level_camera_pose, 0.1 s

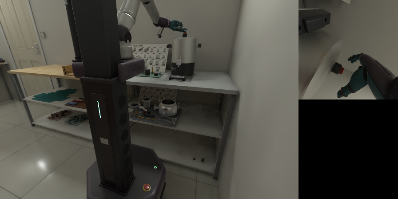R 292 -106 1283, 90 24 -35, 36 0 93, 96, tips 15 -11 123, 23 105 124, 6 105 125, -10 40 66, -21 39 60. Base. Camera 1044, -1 37 93, 100 2 0
R573474571590524465536500593096t500500500i500500500m500500500r500500500l500500500 B500500500

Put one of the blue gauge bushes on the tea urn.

R564474570589527464538498592072t500516502i500485502m500488500r500500499l500501500
